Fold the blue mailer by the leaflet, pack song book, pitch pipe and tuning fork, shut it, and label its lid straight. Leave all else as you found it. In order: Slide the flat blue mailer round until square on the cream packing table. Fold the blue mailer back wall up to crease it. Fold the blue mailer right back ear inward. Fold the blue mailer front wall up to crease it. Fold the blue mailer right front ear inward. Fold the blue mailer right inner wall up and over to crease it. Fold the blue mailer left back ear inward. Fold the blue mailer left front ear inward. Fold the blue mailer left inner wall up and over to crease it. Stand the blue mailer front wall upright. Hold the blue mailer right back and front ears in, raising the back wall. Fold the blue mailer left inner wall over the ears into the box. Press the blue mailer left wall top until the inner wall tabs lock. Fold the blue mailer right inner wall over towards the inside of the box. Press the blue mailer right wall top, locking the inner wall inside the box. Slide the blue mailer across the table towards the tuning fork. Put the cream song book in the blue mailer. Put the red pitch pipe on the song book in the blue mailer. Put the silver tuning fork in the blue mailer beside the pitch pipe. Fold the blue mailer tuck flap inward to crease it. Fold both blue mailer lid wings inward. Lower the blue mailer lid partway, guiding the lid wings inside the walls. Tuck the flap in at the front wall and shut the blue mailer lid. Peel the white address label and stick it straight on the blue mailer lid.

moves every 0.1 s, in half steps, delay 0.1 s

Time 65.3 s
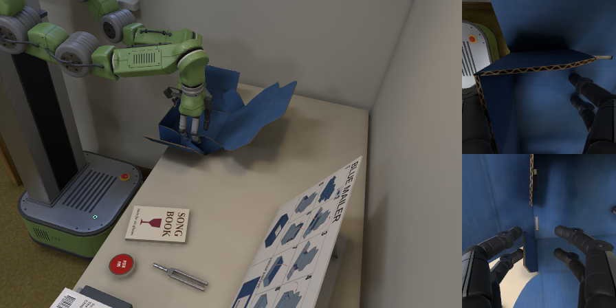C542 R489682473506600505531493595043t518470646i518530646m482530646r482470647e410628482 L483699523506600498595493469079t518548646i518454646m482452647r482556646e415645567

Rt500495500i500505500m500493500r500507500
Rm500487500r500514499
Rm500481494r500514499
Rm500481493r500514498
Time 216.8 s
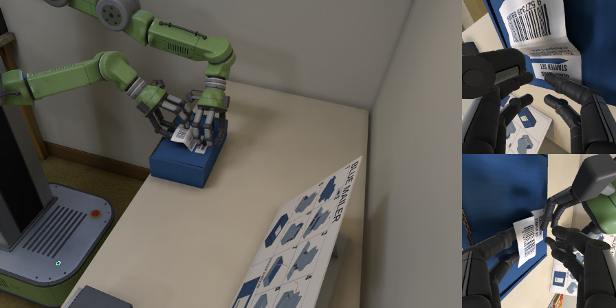C542 R479671465577560479558420484050t518463646i518529646m482529646r482465646e361633445 L498677456491576436547560565014t518514646i518484646m482484647r482516647e432608513

R503494497t500492499i500507500m500507500r500490499
R503492497t500485499i500514500m500514500r500483499
R504494499t501482498i500516500m500517500r500479498
Rt501486499m500512500r500483499
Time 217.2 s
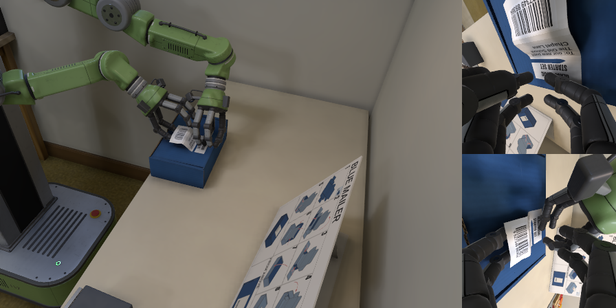C542 R480670464577560479558420484072t518450646i518538647m482538647r482452646e362632445 L498677456491576436547560564014t518514646i518484646m482484647r482516647e432608513

Rm500511500
Rt500495500i500503500m500513500r500494499
Rt500497500i500504500m500514499r500497499
R494502499t500498500m500515499r500499499 Li500500501
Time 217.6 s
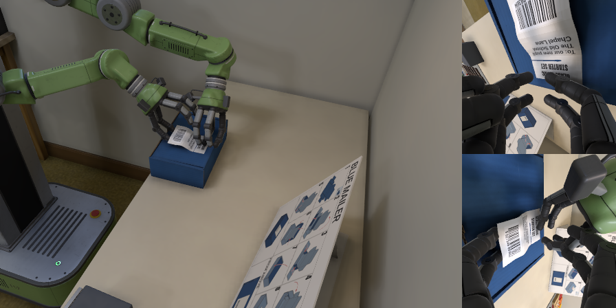C542 R480669464577560479558420484090t519441645i518547647m482542647r482441646e362632445 L498677456491576436547560565015t519515646i518484646m482484647r482516647e432608513

R476502504t500499501i500504500m500516499r500499500
R458494506501500504500t500500501r500498500 Lt500516504
R438472501505500519500t500502500i500500499m500500501r500507501
R430452482505492528500t500503500i500499500m500494501 Lt499517504
